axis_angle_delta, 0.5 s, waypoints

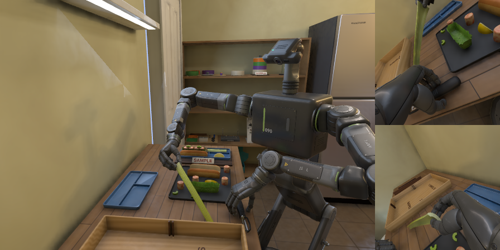R 480 -192 1000, 7 87 -49, 100 -8 -1, 7, tips 16 33 124, 24 55 125, 7 54 126, -10 43 56, -22 42 51. L 356 46 875, -1 -1 -100, -78 63 0, 39, tips 15 -20 124, 21 -74 125, 4 -74 125, -12 -74 122, -28 -76 109. Base. Camera 967 535 1404, -58 -77 -26, -79 61 -2

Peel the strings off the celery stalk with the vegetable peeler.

right position: -0.1 0.1 0.1; gripper: 0.0; thumb: 0.2 1.6 -0.5; index: -0.2 -0.7 -0.3; middle: -0.1 -0.8 -0.4; ring: 0.0 0.0 0.0; little: 0.0 0.0 0.0
left position: 0.0 0.0 0.0; rotation: -0.78 0.55 -0.30 0.8; gripper: 2.3; thumb: 0.0 -0.7 0.0; index: 0.0 1.0 0.0; middle: 0.0 1.0 0.0; ring: 0.0 1.1 0.0; little: 0.0 1.0 0.0
base: 0.0 0.0 0.0
